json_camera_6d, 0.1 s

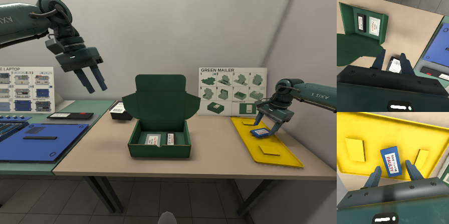R 464 78 547, -1 84 54, -24 -53 82, 67. L -257 -86 405, 21 83 52, -98 17 13, 40. Base. Camera 406, 0 -84 -54
{"right": {"position": [0.464, 0.078, 0.547], "rotation": [-0.970, 0.118, -0.210, -0.241, -0.525, 0.816], "gripper": 0.067}, "left": {"position": [-0.257, -0.086, 0.405], "rotation": [-0.015, 0.537, -0.844, -0.977, 0.172, 0.126], "gripper": 0.040}, "base": [0.000, 0.000, 0.000]}

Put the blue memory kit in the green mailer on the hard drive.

{"right": {"position": [0.464, 0.095, 0.557], "rotation": [-0.970, 0.119, -0.210, -0.241, -0.527, 0.815], "gripper": 0.067}, "left": {"position": [-0.257, -0.086, 0.404], "rotation": [-0.015, 0.537, -0.844, -0.977, 0.172, 0.127], "gripper": 0.040}, "base": [0.000, 0.000, 0.000]}
